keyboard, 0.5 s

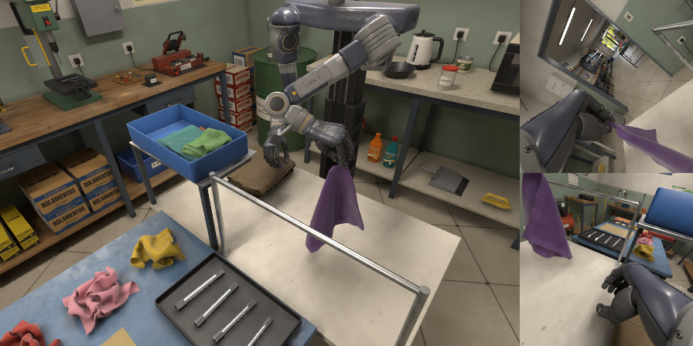R 62 668 986, 29 89 -35, -57 -13 -81, 29, tips 15 25 124, 21 69 125, 3 69 125, -12 69 121, -28 71 109. L 205 482 704, 48 88 -2, -72 41 57, 0, tips 9 -39 125, 22 -51 126, 1 -53 127, -12 -47 121, -27 -49 109. Base. Camera 845, -3 58 81, 100 5 0

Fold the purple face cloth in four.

R> x1
